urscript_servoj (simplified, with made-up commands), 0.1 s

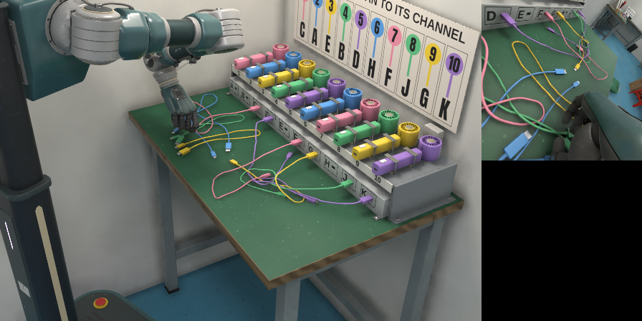R joints 78 10 -117 91 -100 94 6, 428 -23 21, 1 8 -100, -17 -98 -8, 12, tips 17 28 107, 18 66 108, 7 43 74, -10 40 66, -22 39 59. Torso joints 758. Base. Camera -606 -1108 892, 64 54 -55, 64 -76 0
servoj([1.3684, 0.1817, -2.0435, 1.5820, -1.7468, 1.6391, 0.0974])
rq_move(224)
set_thumb([0.017, 0.028, 0.107])
set_index([0.018, 0.066, 0.108])
set_middle([0.007, 0.043, 0.074])
set_ring([-0.010, 0.040, 0.066])
set_little([-0.022, 0.039, 0.059])
set_torso([0.758])
set_base([0.000, 0.000, 0.0000])

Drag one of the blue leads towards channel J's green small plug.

servoj([1.3611, 0.1505, -1.9747, 1.4369, -1.6409, 1.6836, 0.1720])
set_index([0.017, 0.066, 0.108])
set_ring([-0.010, 0.040, 0.065])
set_little([-0.021, 0.040, 0.058])
set_base([0.000, 0.000, 0.0001])
